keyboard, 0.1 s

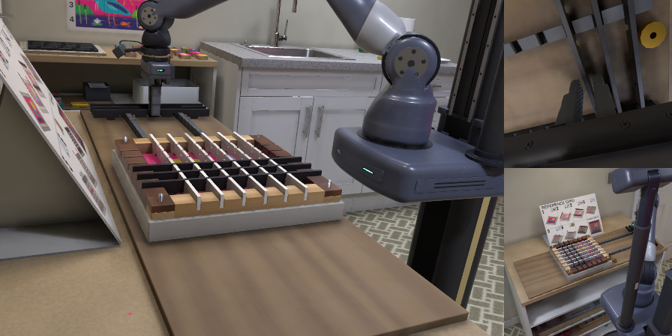R -216 292 1183, 0 100 0, -40 0 92, 16. Base. Camera 329, 3 34 94, 100 -9 0

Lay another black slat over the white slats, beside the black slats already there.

> j1 x16
